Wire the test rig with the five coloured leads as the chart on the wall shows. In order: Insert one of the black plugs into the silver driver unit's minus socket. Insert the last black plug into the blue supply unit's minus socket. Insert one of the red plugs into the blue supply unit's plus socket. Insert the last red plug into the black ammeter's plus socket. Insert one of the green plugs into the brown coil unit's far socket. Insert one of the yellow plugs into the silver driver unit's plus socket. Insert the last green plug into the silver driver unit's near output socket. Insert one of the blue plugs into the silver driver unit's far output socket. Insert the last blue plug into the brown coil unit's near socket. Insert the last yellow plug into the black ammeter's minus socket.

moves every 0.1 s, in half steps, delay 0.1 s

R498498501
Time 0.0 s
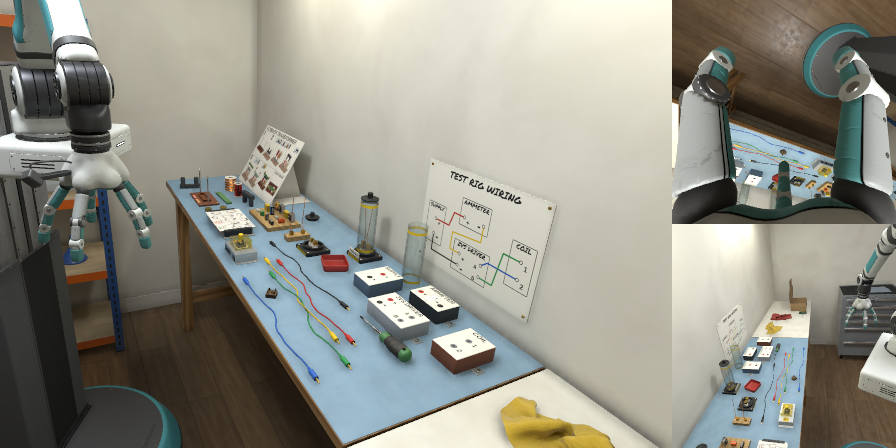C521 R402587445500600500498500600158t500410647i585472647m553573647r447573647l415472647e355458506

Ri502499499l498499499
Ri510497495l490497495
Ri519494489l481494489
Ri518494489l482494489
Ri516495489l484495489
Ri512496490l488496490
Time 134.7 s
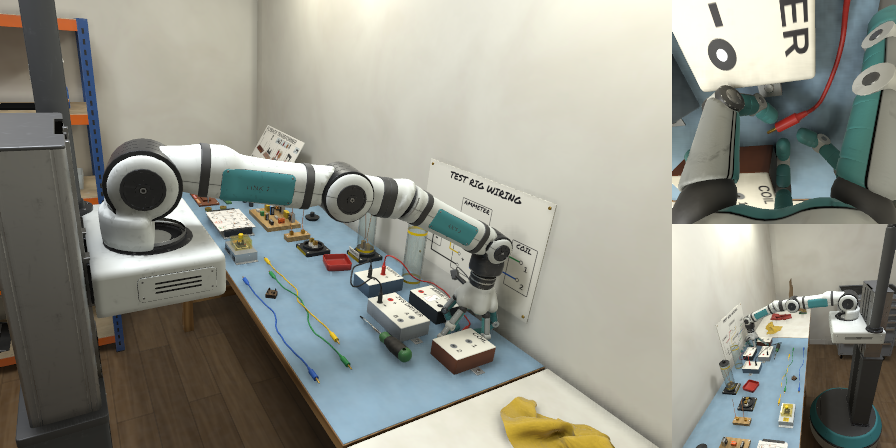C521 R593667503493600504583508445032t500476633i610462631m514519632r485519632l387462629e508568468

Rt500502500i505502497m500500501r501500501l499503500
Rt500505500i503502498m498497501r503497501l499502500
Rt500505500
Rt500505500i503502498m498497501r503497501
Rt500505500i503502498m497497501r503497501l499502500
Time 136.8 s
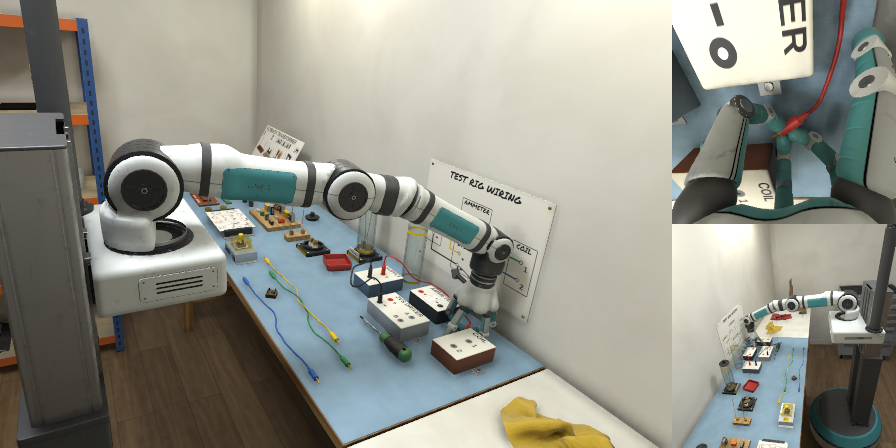C521 R593666503493600504583508445008t500489632i600468639m508510631r493510631l401467640e508567468

R495460497i494502504
R495450497i494502503
R495440497i494502503
R493438495
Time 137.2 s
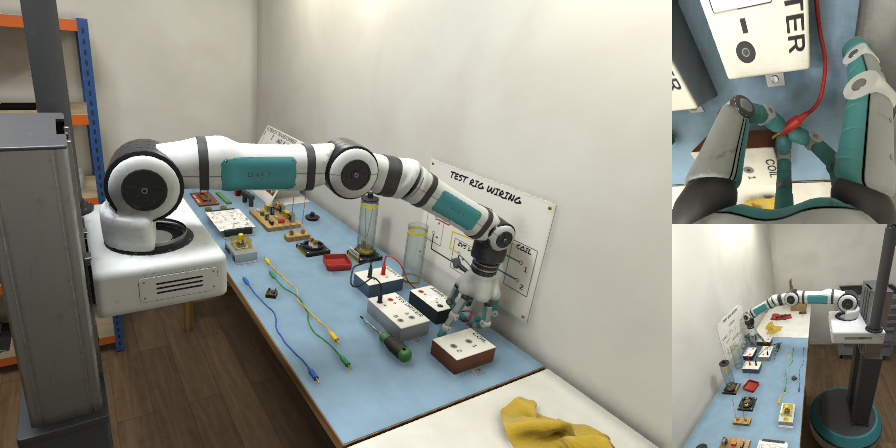C521 R593657502493600504583508445008t500489632i593470643m508510631r493510631l403468642e508556468

R495458497
hold
hold
hold
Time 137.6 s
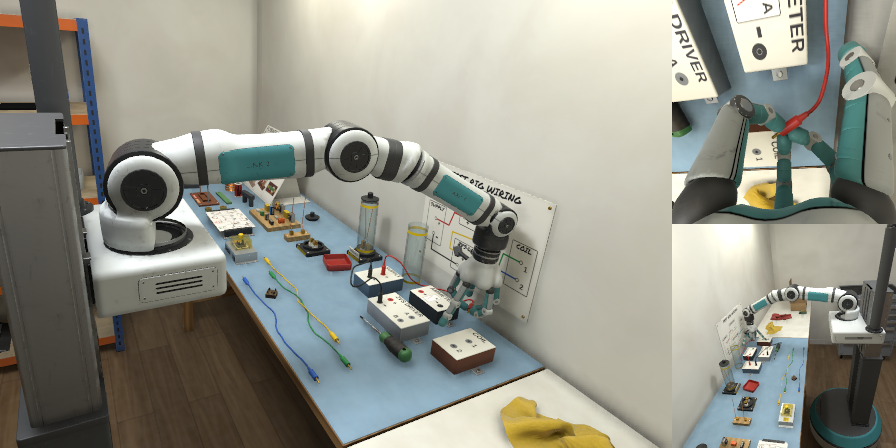C521 R592650502493600504583508445008t500489632i590471644m508510631r493510631l403468642e508548468

hold
hold
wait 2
R492472499
R483444501500504500500
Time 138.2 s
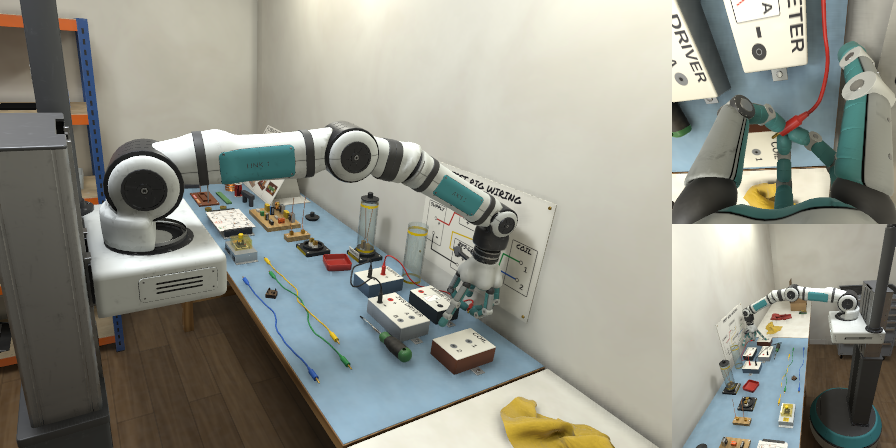C521 R592650502493600504583508445008t500489632i590471644m508510631r493510631l403468642e508548468

R471420503500508500500
R459412503500510500500
R445414506500512500500
R430426509498516501500
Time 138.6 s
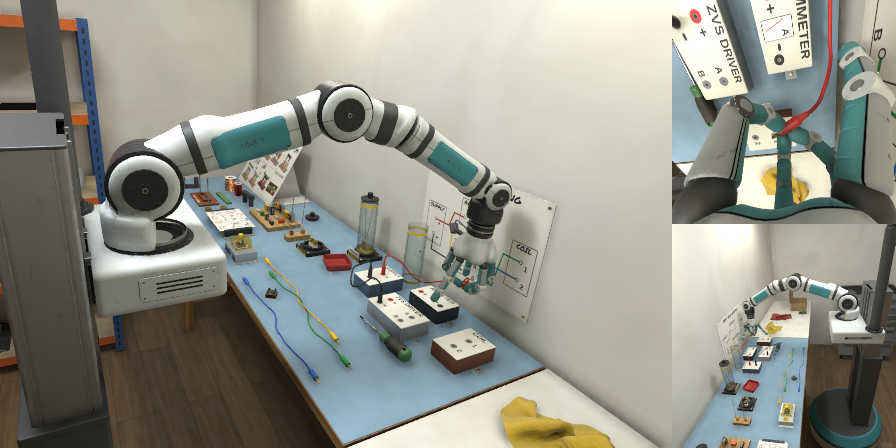C521 R585633503494600504580508440008t500489632i590471644m508510631r493510631l403468642e503530468

R418442511498518501500
R410454510500518500500
R402464511500518500500
R401470512498520501500i499500501m495495495r503493495
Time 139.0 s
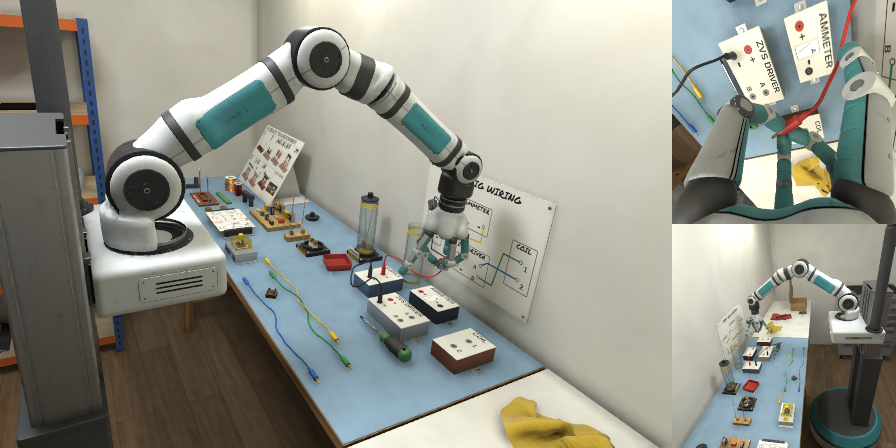C521 R567621506495600505571507430008t500489632i590471644m508510631r493510631l403468642e491508468

R401474515498520501500
R403478518498520501500
R404482525498522501500
R405486533498524501500
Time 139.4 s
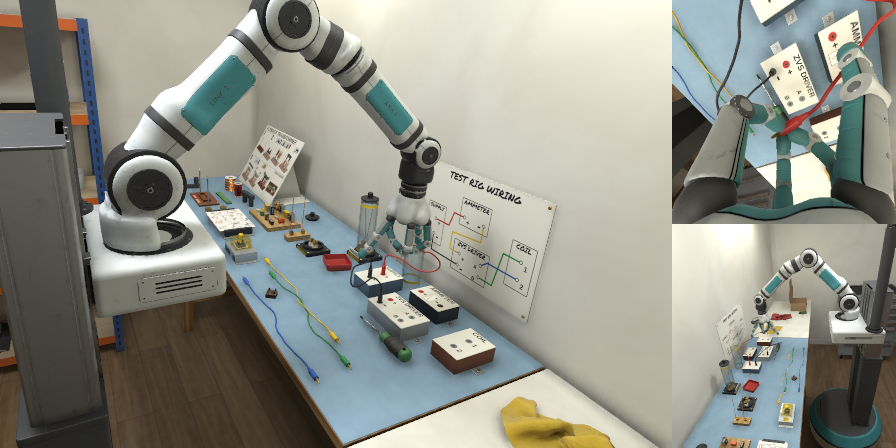C521 R545616510496600504559506419008t500489632i589471645m507511631r492510631l403468642e477494467

R408492543498522501500
R415500551500522500500
R417506556500524500500
R419508559500524500500
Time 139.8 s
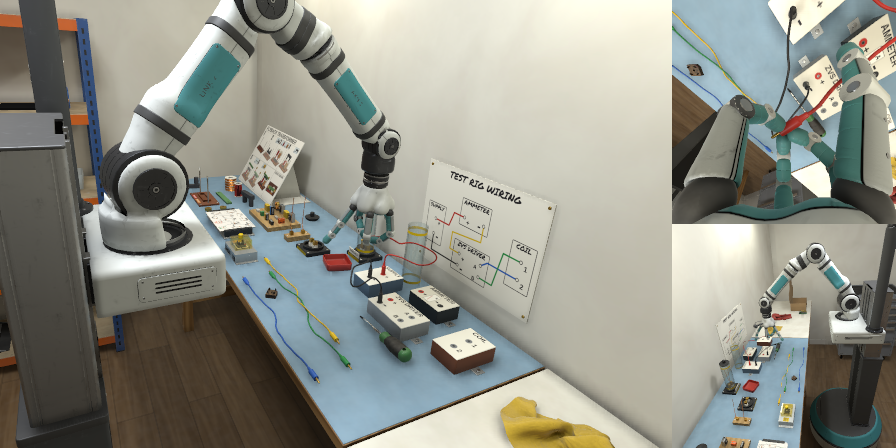C521 R525615521497600504543505410008t500489632i589471645m507511631r492510631l402468642e466487470

R421510561500522500500m497494496
R423516561500522500500
R428524563500522500500
R432534562501522502500
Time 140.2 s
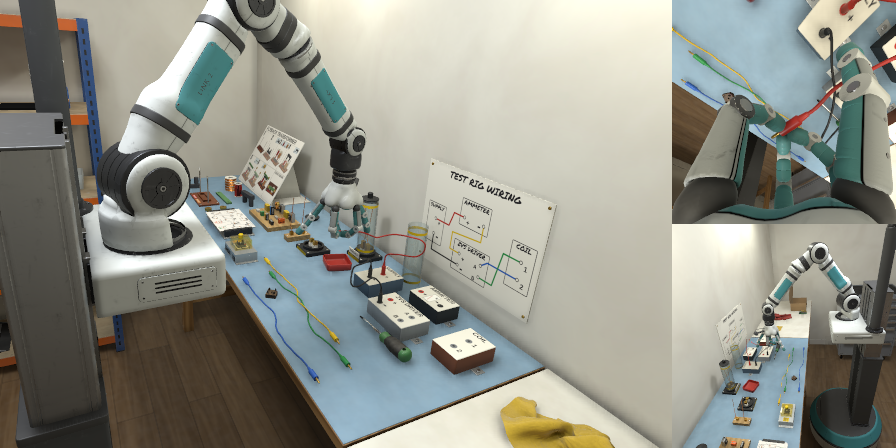C521 R508619535498600504527504404008t500489632i589471645m507511631r492510631l402468642e459486476

R438544563501522502500
R442552559500522500500
R447560558502520499500
R451566557502518499500
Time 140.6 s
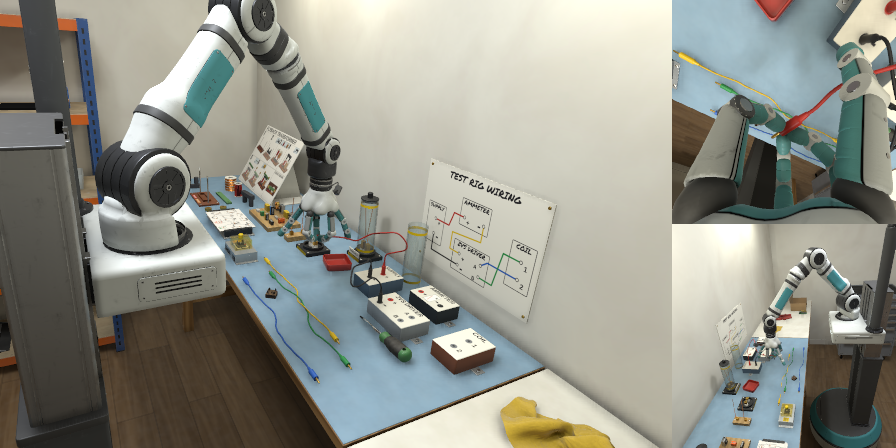C521 R494630549499600503510503401008t500489632i589471645m507511631r492510631l402468642e457492487

R457572552500516500500
R462578545501516502500
R469584534503514500500
R474586525502512499500
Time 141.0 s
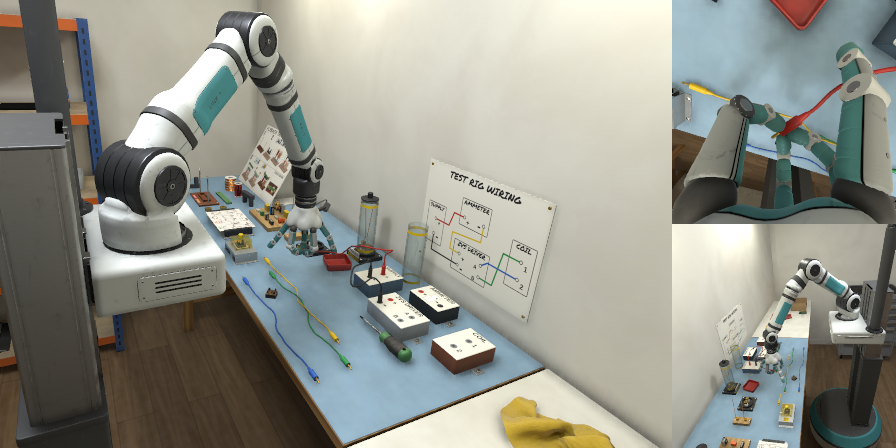C521 R485647561499600503497503400008t500489632i589471645m507511631r492510631l402468641e456503500

R482580515502508499500
R488568507
R493544501
R496524498t500506496m498496497r503495496l499500499
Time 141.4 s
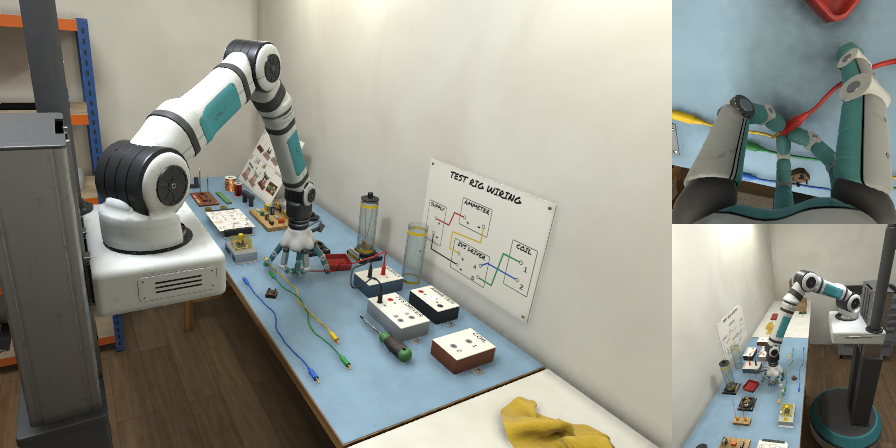C521 R481664564500600503493503400008t500489632i589471645m507511631r492510631l402468641e457516509

R499508498t500502499m499498499r501498499l499500500
Rt500499500m500501500r499500500
R500504497500500503500r499501500
Rt500499499m501501500
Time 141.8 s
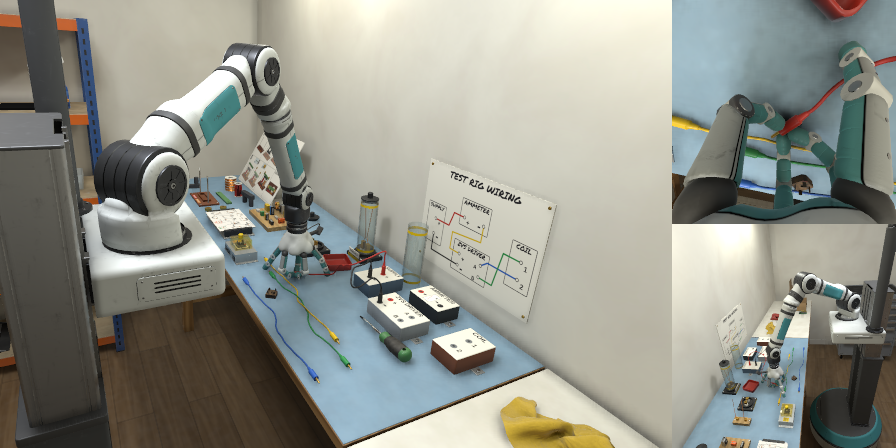C521 R481666564501600504492505400010t500487633i591471645m507511632r492510632l402468641e457518510

Rr500501499l498499499
Rt500497499m502502499r498502499l498499498
Rt500492500i505498498m505506500r496506500l496498497
Rt500489500i512495493m507508500r495508501l492497494
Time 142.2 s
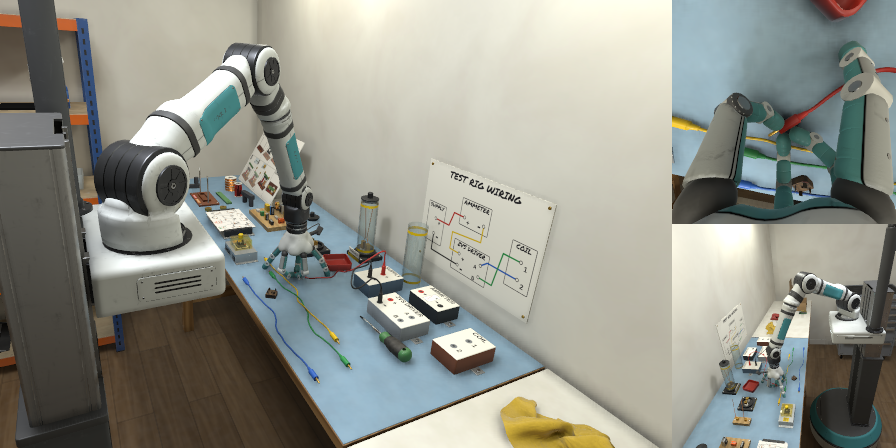C521 R481666564502600505492505400014t500485632i591471645m508513631r491512631l400468640e457518510

R500502497498500504500t500492501i513495492m505506501l490497492
Ri518494485m503503501l491497493
Ri515495487
R500494497t500499501i509497492m501501501r499501501
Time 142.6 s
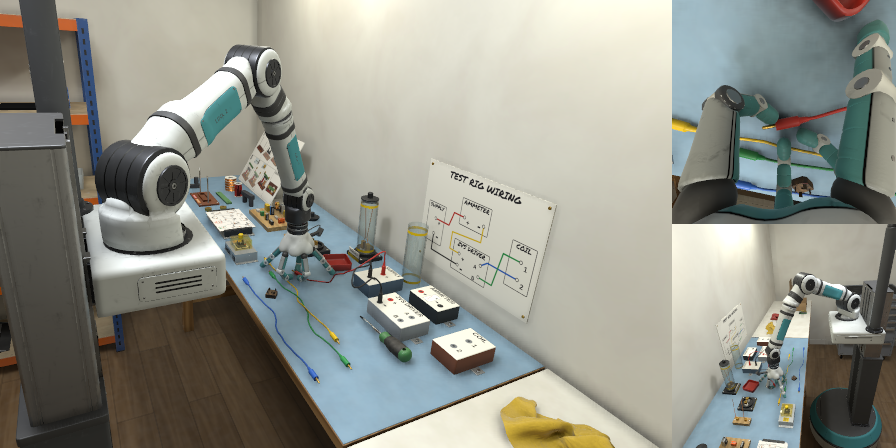C521 R481666564500600504492504400031t500476632i607465634m514519632r486519632l391465633e457518511

R500482497t500499500i503499498l497499497
R500468497t500498500r499502500
R500444497t500495500m503504500r497504500
R497432497t500495500m503504500r497505500
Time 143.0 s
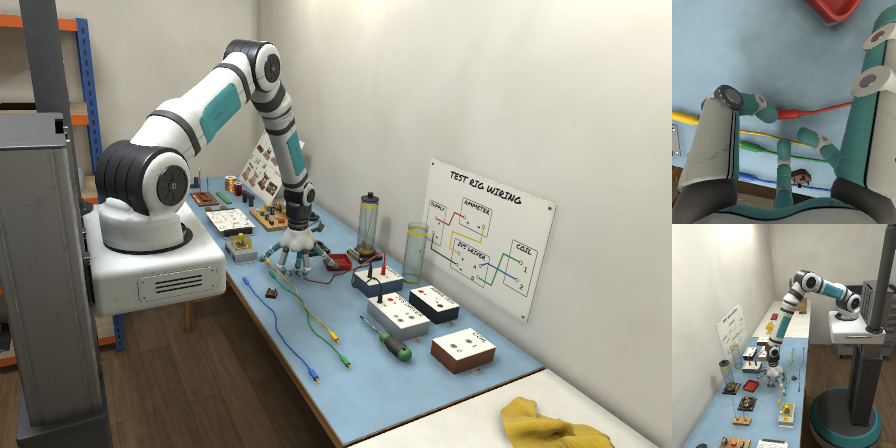C521 R481662564500600504492504400034t500475633i612463629m514520633r486520632l388463630e457516509

R497452497
hold
Rm501501500
hold
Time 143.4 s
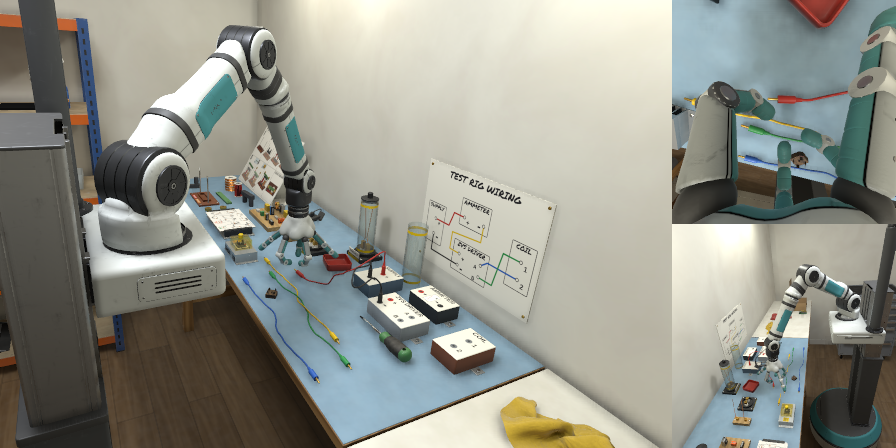C521 R481654564500600504492504400043t500470633i611463630m517524633r483524633l388463629e455509506

hold
hold
hold
R500498497
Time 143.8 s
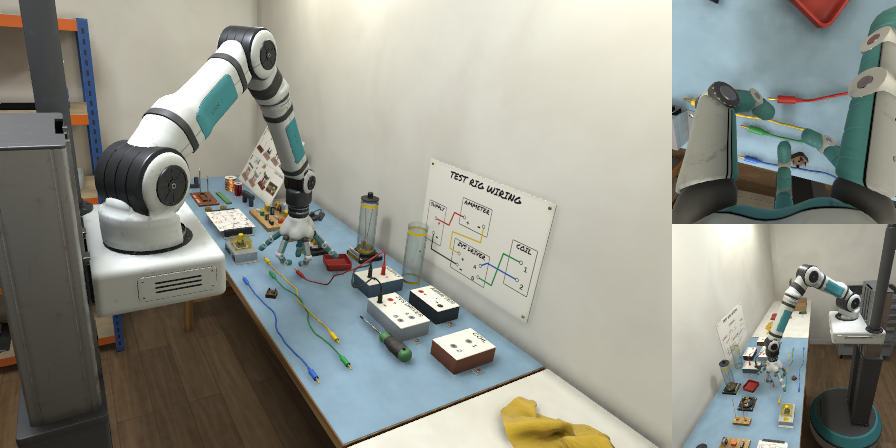C521 R481654564500600504492504400044t500470633i611463630m518524633r483525633l388463629e455509506

hold
hold
R497466500
R497436503500494500500
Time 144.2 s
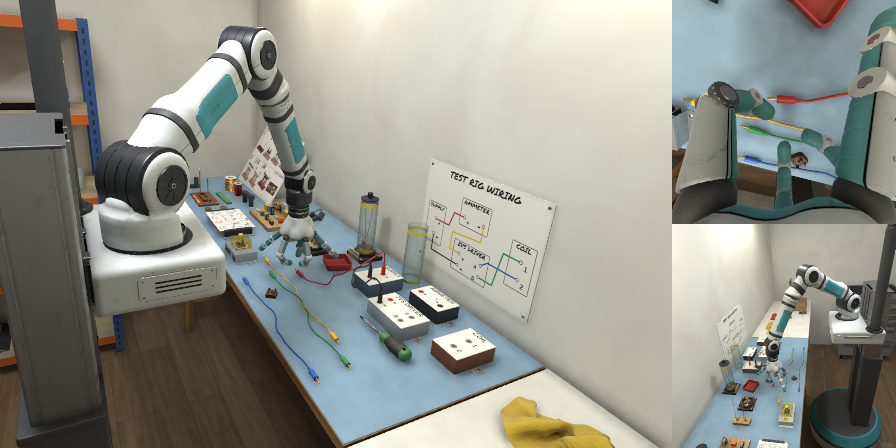C521 R481653564500600504492504400044t500470633i611464630m518524633r483525633l388463629e455509506

R497434503499460498500
R498448501497424497500
R500460503497408497500
R500468503496406498500
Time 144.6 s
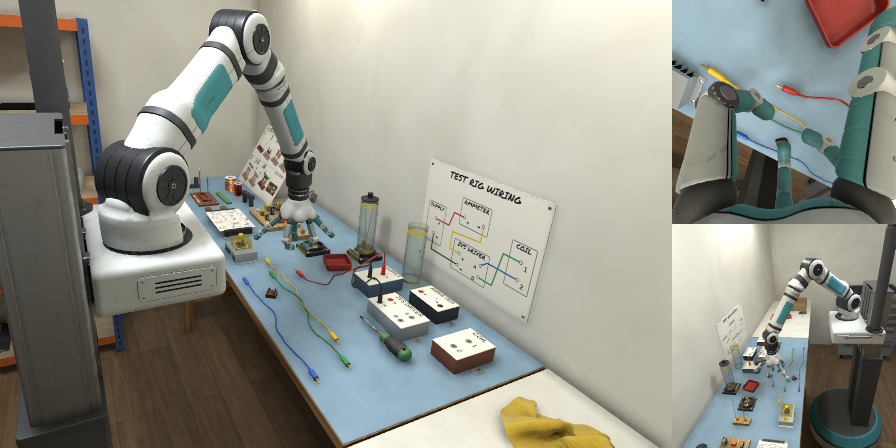C521 R481640565500600503531503405044t500470633i611464631m518524633r483525633l388463629e453502501

R501470502496406498500
R502472499496404498500
R502474499496404498500
R504474499497404500500
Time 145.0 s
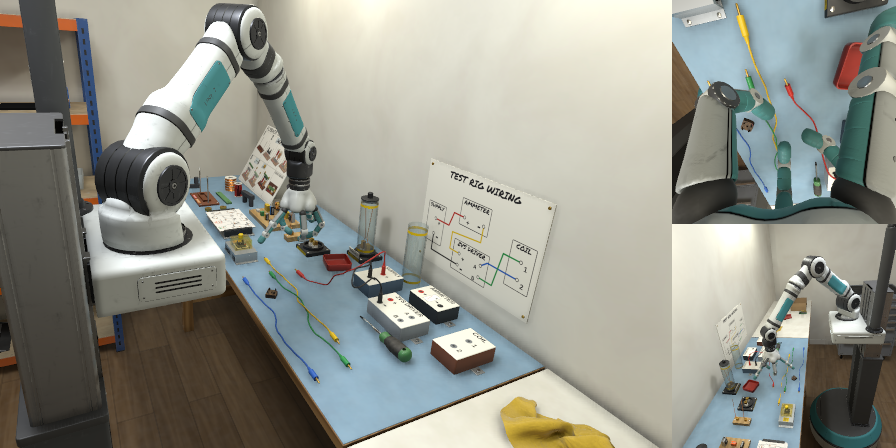C521 R481634566501600500587499450044t500470633i611464631m518524633r483525633l388463629e451500499

R506476498496406501500
R510482497496406501500
R513494494496404501500
R514508491494404502500
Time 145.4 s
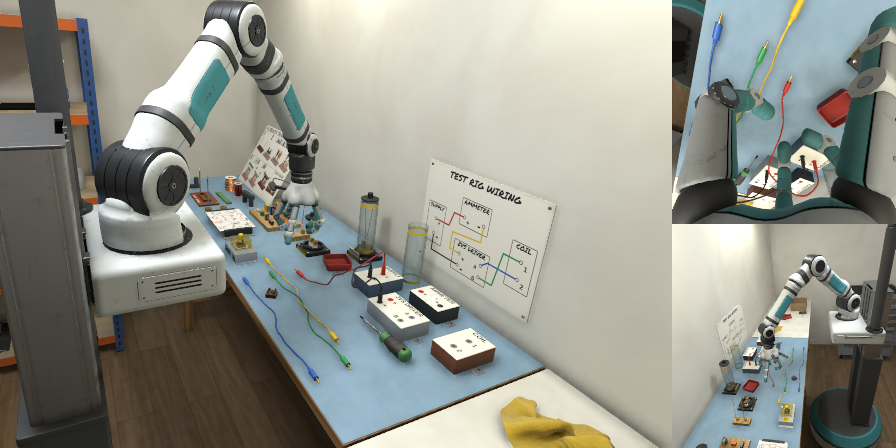C521 R483630566501600498598499521044t500470633i611464631m518524633r483525633l387463629e451499498

R508516491495406504500
R506520492495406504500
R504522492495404504500
R502524490495404504500
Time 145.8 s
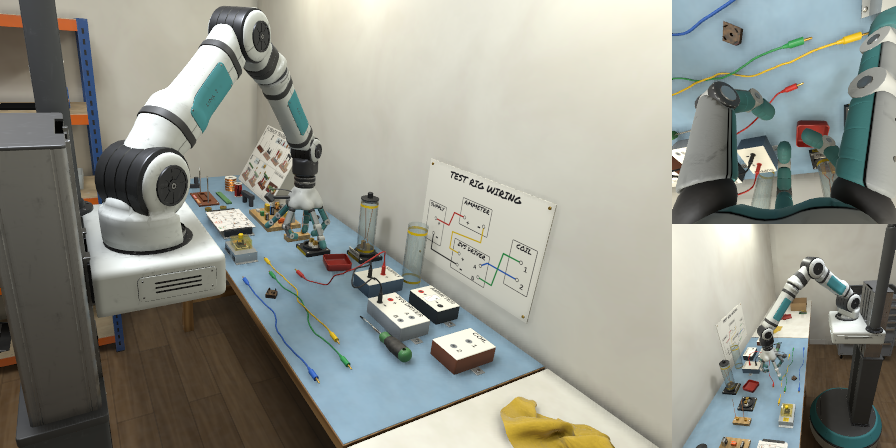C521 R485634564501600494559504581044t500470633i611464631m518524633r483525633l387463629e453501500

R502524490497406505500
R501530489495408507500
R501548486497420505500
R504564483498440504500
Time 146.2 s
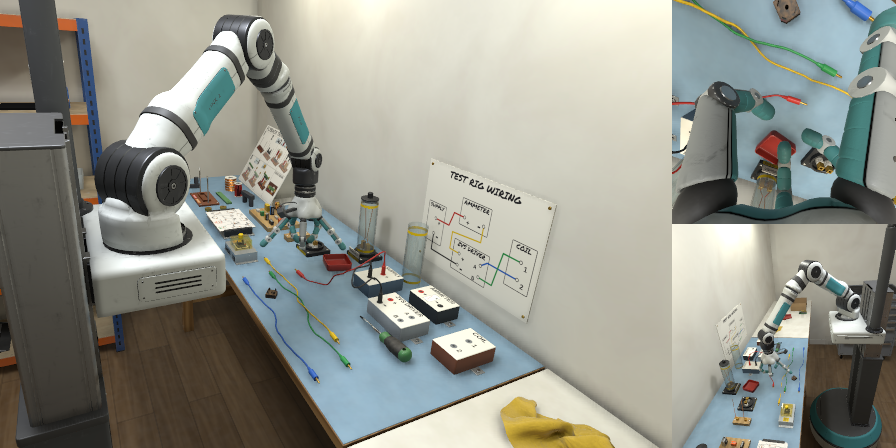C521 R486641563502600492492508599044t500470633i611464631m518524633r483525633l387463629e454505502

R503562482498468501500
R501548486500490500500
R499524490
hold
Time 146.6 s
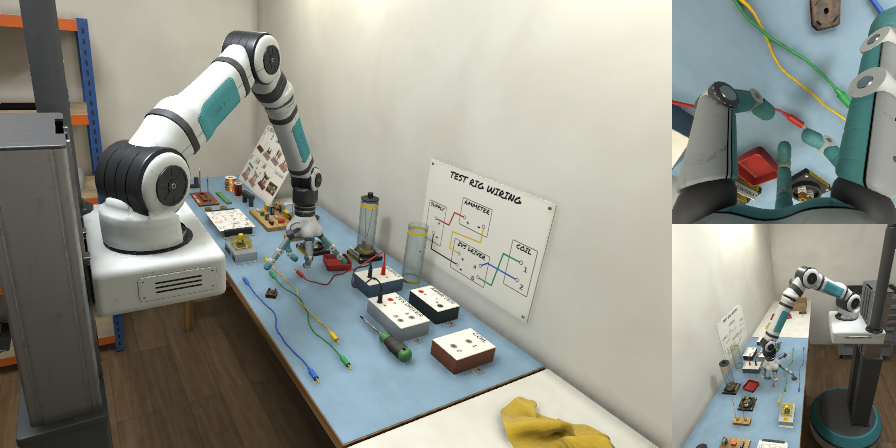C521 R486654560502600492471509595044t500470633i611464631m518524633r483525633l387463629e457512507

hold
R499498498
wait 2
R500512497503502500500
R500528497508504501500
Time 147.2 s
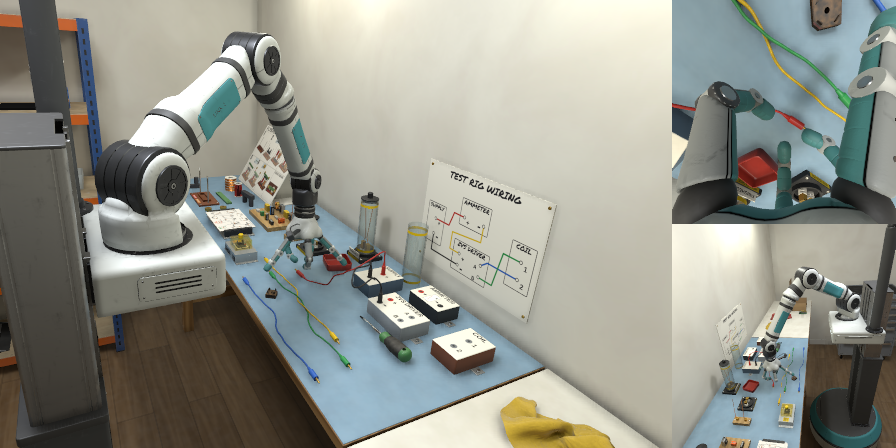C521 R486654560502600492471508595044t500470633i611464631m518524633r483525633l387463629e457512507

R500538500513506503500
R500540500514506501500
R499538496510504502500
R497528497
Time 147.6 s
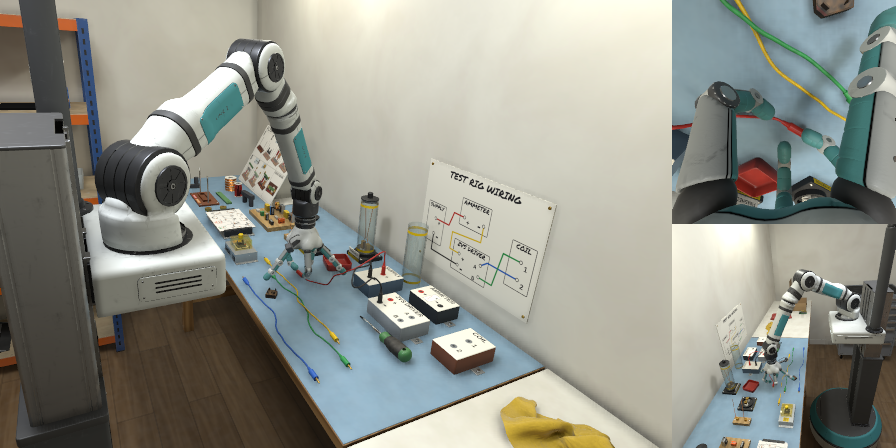C521 R487662560501600499475501597044t500470633i611464631m518524633r483525633l387463629e460516508

R499520498503502500500
R500514500
R500508497
hold
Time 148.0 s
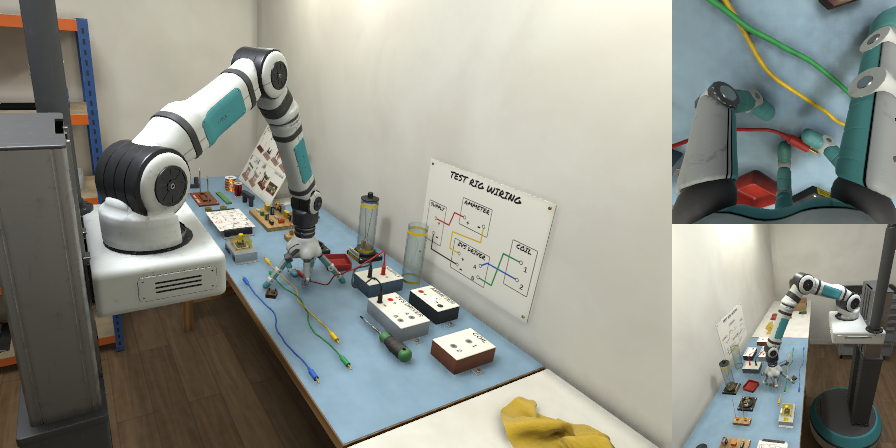C521 R486667560500600502476498597043t500470632i611464631m518524632r483525632l387463629e461519509

Rt500503501m498497500r501497500
Rt500505501m497496500r502496500
hold
Rt500504501m497497500r502496500
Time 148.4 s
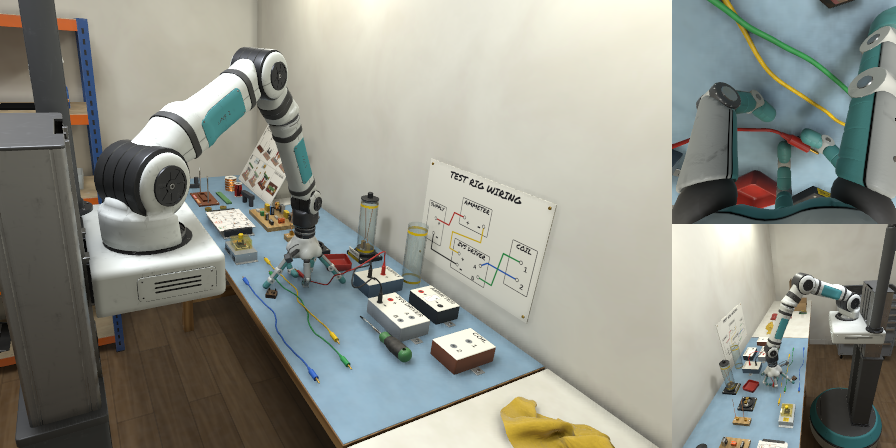C521 R487668560500600502476498597039t500473631i611464630m517522632r484523632l387463629e461519510

Rt500503501m497497500r502496500
Rm497497501r503497501
Rt500503502m498497501r503497501
Rm498497501r503497501
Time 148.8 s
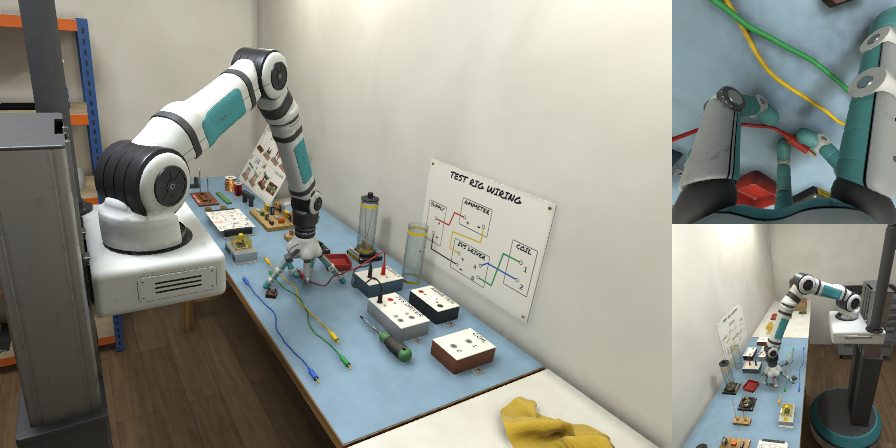C521 R487668560500600502476498597029t500478631i611463630m513519632r486519632l387463629e461519510

Rt500503501m497496500r500501500
Rt500504501
Rm497496500
Rt500504501m497497500
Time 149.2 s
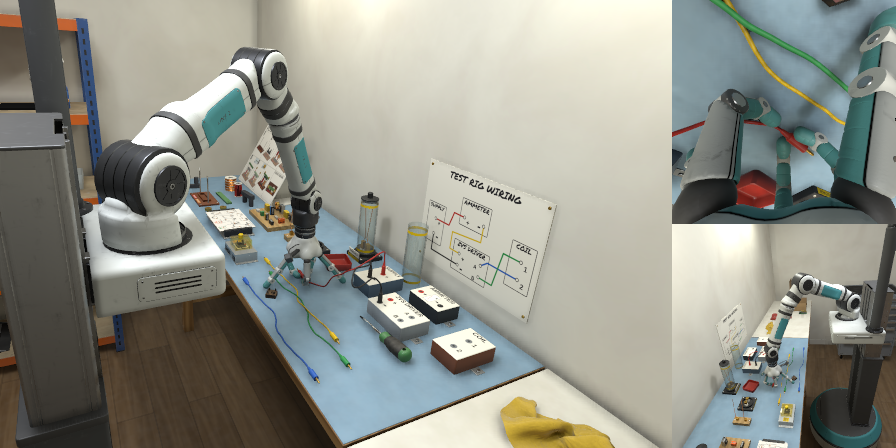C521 R487668561500600502476498597023t500482632i611464630m512515632r487517632l387463629e461519510

Rt500504501m497497500
Rt500504501m497497500
Rt500504501m497497500
Rt500504501m497497501
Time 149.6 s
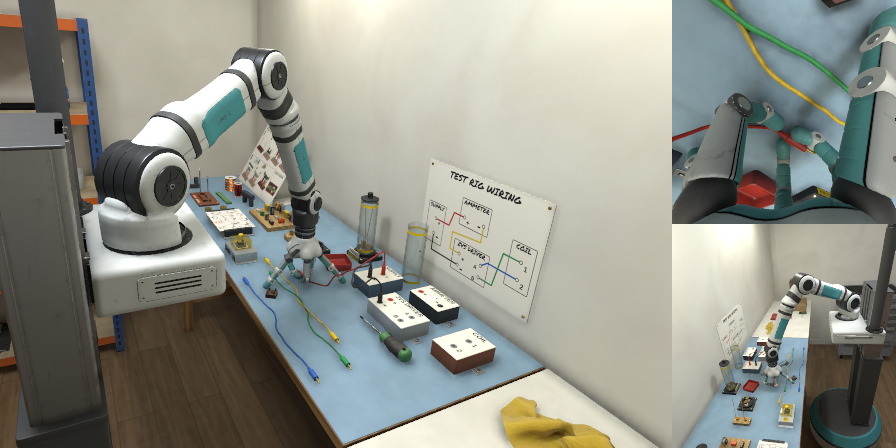C521 R487668560500600502476498597018t500487632i611463630m510512632r486518632l387463629e461519510

Rt500504501m497497501
Rt500504501m496497501
Rt500504500m496497500
Rm496497500
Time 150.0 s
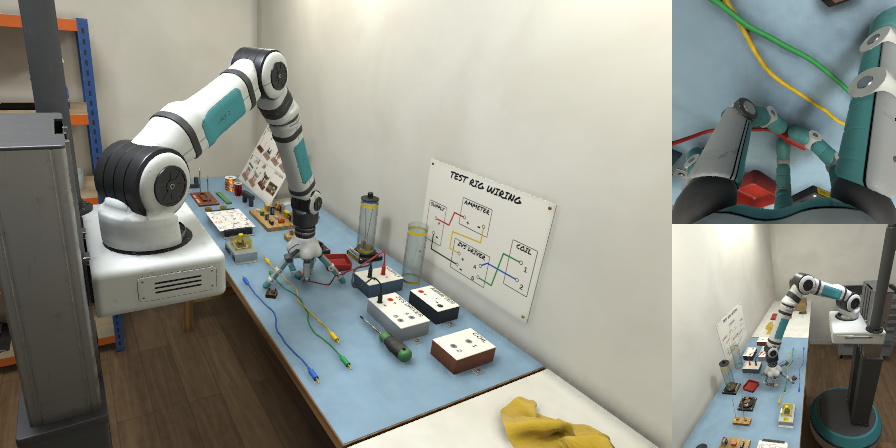C521 R486668561500600502476498597012t500493632i611463630m508509632r485518632l387463629e461519510

Rt500502501m496497501
Rm496497501
Rm496496502
Rt500501498i501500499m498499498r502499498
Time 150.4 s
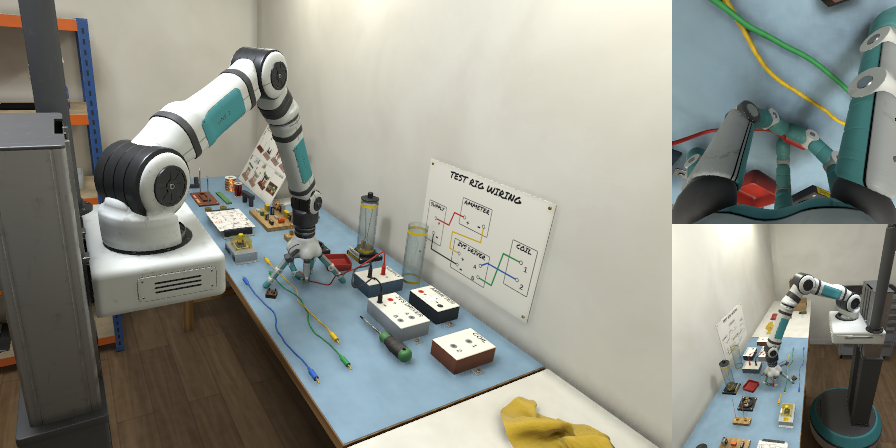C521 R486667561500600502476498597009t500495633i611463630m506506633r485519633l387463629e461519509

Rt500505495i499501501m496497495r504496497l505502504
Rt500508492i496502504m494495493r506493495l506502505
R499500493t500508493i493502506m494494494r506493495l506502505
R499494496i492502507l506502505
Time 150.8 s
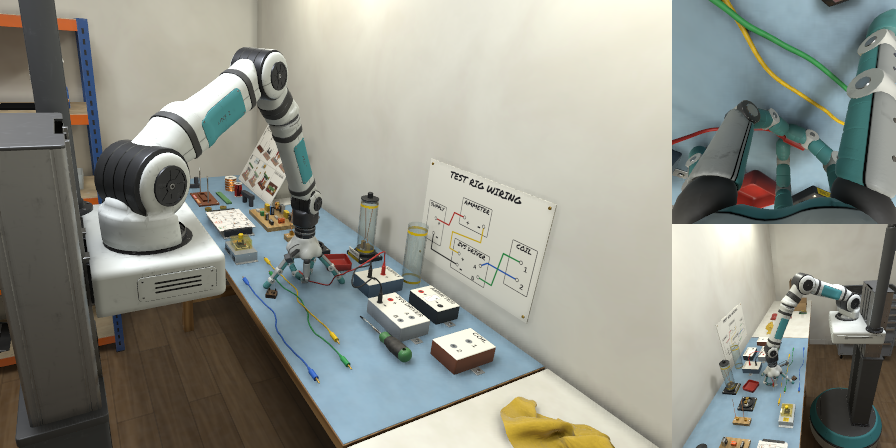C521 R486668561500600502476498597008t500496631i610464632m506506632r486517632l391464632e461519510

R499488496i492502507l506502505
R499482496t500507494i493502506l506502505
R499474496l506502504
R499466498i497501502l506502504
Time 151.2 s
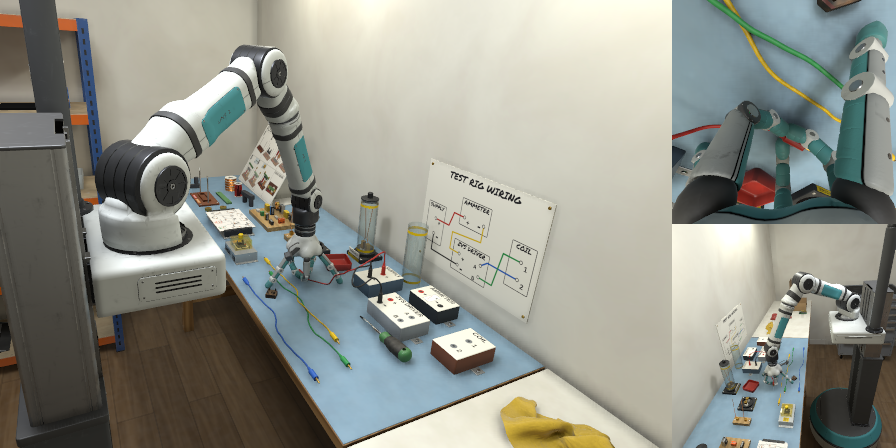C521 R486666560500600502476498597006t500496631i603467638m506506632r486516631l396466637e461518509

R499472498i498501501l506502504
Ri498501502l507502504
Ri497501502l507502504
Ri496501502
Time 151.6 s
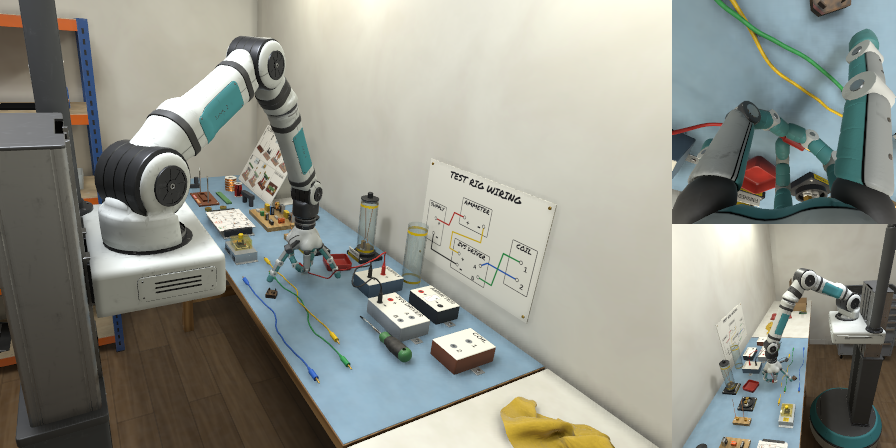C521 R486661560500600502476498597006t500496631i599468640m506506632r486516631l403469641e460514507

Ri498500501l505502502
R500506497i498500501r505496497
R499522498t500507495i497501501l503501501
R499528498t500506495i498501501m494495495
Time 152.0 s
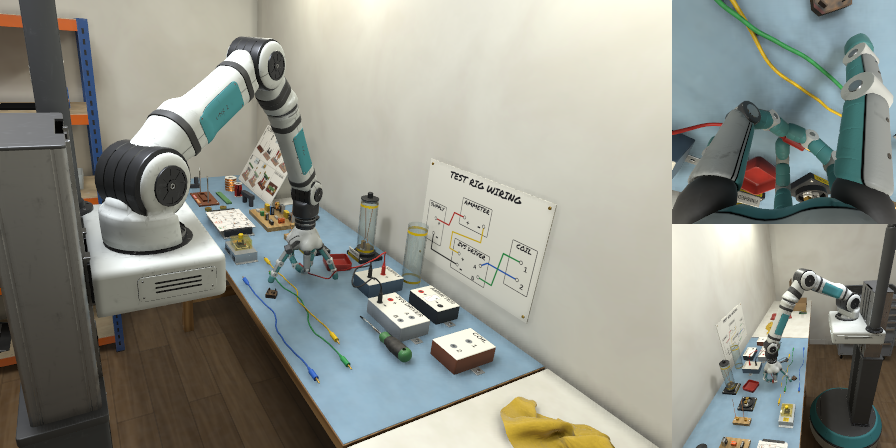C521 R486661560500600502476498597006t500496631i596468642m506506632r486516631l410471644e460515507

R499524498i498501501
R500514497t500503497i500500501m497497497r503498498
R499514496t500500499i500500501m500499500r500499500
Rt500499500m500501500r500501500
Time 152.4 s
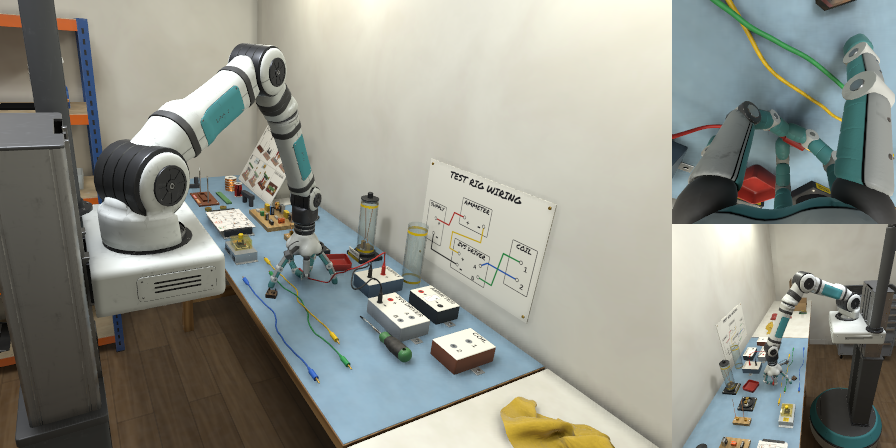C521 R486665561501600501476499597006t500496631i596468642m506506632r486516631l410470644e460518509

Ri497501501m500501500r500501500l501501501
Rt500499499i495502503m500501499r500501499
Rt500498499i498501501m500502499r499501499l499501500
Rt500495499i500500499m503505499r497504499l498501500
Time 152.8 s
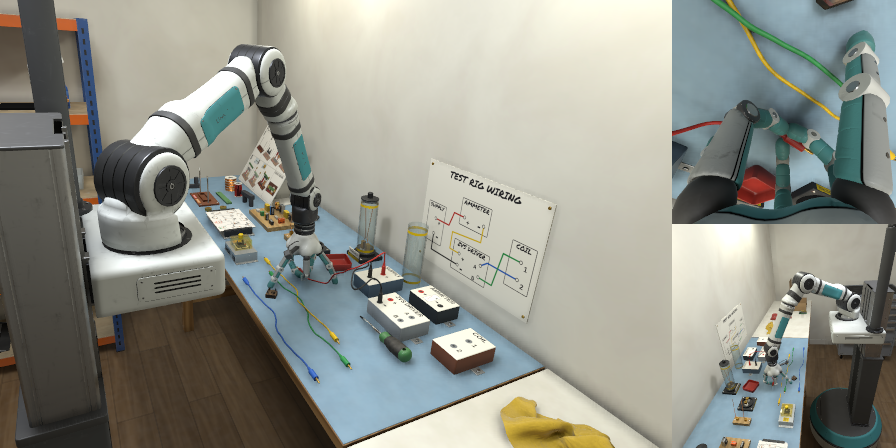C521 R486665561501600501476499597010t500495632i598468641m508507633r485517632l409470644e460518509

Rt500487501i506499496m506511500r495509501l491498495
Rt500484502i507499495m507514501r493512506l482495489
Rt500486501i512497491m505510501r496509506
Ri512497490r498504504l483495486
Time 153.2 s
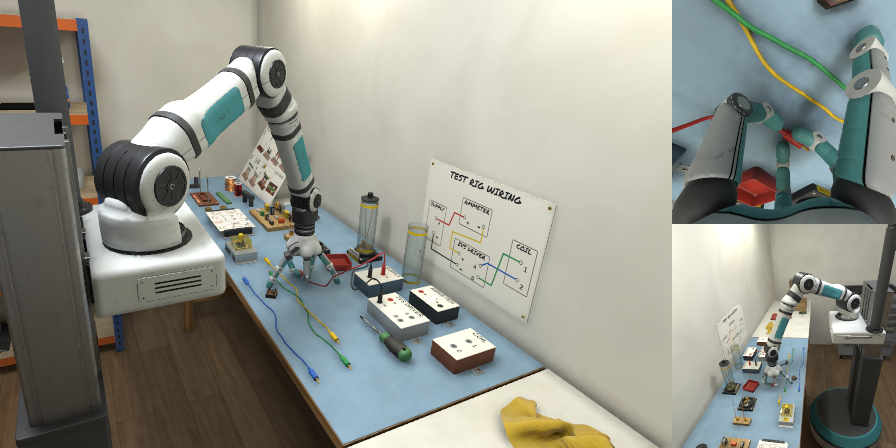C521 R486666560501600501476499597029t500483632i603466637m512515632r481525633l400468639e460519509

Rt500496500i511496489m501501500r500501501l492497492
R498500494504500502500i505498495l497499497
R499498493510500502500i499500500
R501496494511500504500i500499500r501501501
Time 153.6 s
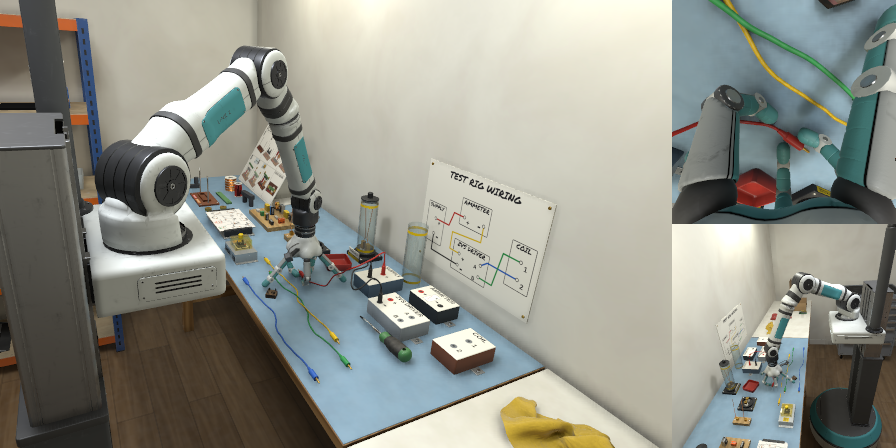C521 R486667560500600503476497597040t500475632i614463628m515520632r479527635l386463628e461518509

Ri501499499r501501501l501500501
R500496497i502499498r501500500
Ri501500499r501499498
Rr501498497
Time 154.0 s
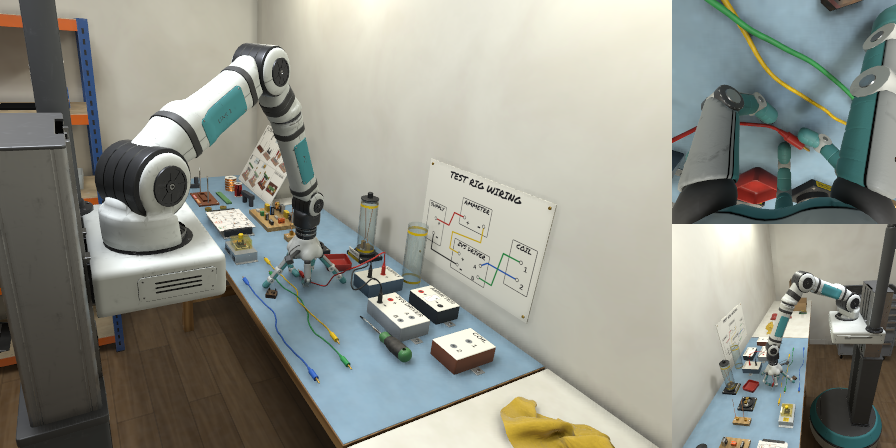C521 R487667560498600508476492597041t500475632i613463629m515520632r480529636l387463629e462517508

Rr501497497
R499490498t500495500m503504500r498502503
R499478498r498502503
R500472500499504498500r499501502
R502472506493514498500r501499498
